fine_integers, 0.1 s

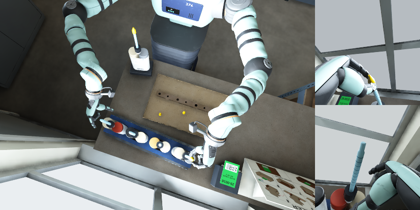R 692 -164 287, 21 42 -88, 89 -45 0, 61, tips 13 -11 103, 13 89 104, 5 36 63. L 730 219 393, 27 -40 -88, -84 -54 -2, 3, tips 13 -29 104, 13 -52 105, 6 -38 52. Base. Camera 721 90 1061, -20 -7 -98, -31 95 0
69189,-16416,28681,-24047,-14845,-5956,6059,1267,-1057,10297,1303,8885,10364,484,3638,6301,72994,21924,39322,24967,-13634,6526,324,1316,-2914,10379,1319,-5208,10472,573,-3789,5244,0,0,0

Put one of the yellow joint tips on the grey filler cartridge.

69187,-16402,28683,-24035,-14839,-5973,6055,1275,-1015,10266,1296,8891,10360,486,3578,6339,72980,21864,39064,24963,-13636,6524,0,1419,-3908,10055,1506,-4221,10202,572,-3791,5236,1,0,-1
